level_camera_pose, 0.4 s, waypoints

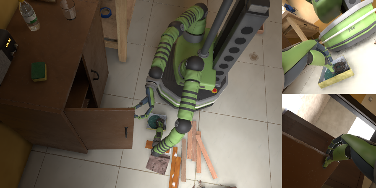R 17 1184 473, -82 4 -58, 58 0 -82, 36, tips 16 18 147, 22 68 143, 6 70 143. L 245 1923 627, 8 80 59, -9 60 -80, 22, tips 15 -22 147, 23 -60 144, 6 -60 144. Camera 2010, 4 90 44, 100 -5 0
R504796368418504442558500418036t500500500i500500500m500500500 L561981407508580559491560420022t500500500i500500500m500500500

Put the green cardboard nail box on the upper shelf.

R504796368418503443557500418034t499496499i501495501m500494500 L561983407508581558490559420022
